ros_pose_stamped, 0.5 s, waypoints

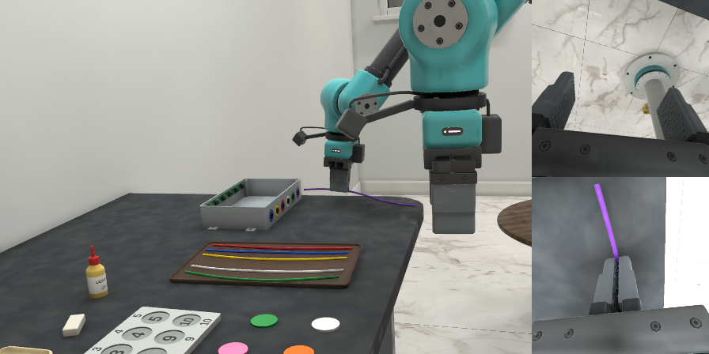R 739 -238 37, 10 -1 -99, -11 -99 0, 3. L 541 409 170, 0 0 -100, 0 -100 0, 94. Camera 573 1047 350, 24 -95 -21, -97 -23 -8
right_pose: {position: {x: 0.7388, y: -0.2376, z: 0.0367}, orientation: {x: 0.997, y: -0.054, z: 0.051, w: 0.004}}
right_gripper: {position: 0.0026}
left_pose: {position: {x: 0.5410, y: 0.4088, z: 0.1697}, orientation: {x: 1.000, y: 0.000, z: 0.000, w: 0.000}}
left_gripper: {position: 0.0940}

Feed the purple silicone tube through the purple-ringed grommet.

right_pose: {position: {x: 0.7475, y: -0.2396, z: 0.0288}, orientation: {x: 0.997, y: -0.054, z: 0.052, w: 0.004}}
right_gripper: {position: 0.0004}
left_pose: {position: {x: 0.5410, y: 0.4089, z: 0.1697}, orientation: {x: 1.000, y: 0.000, z: 0.000, w: 0.000}}
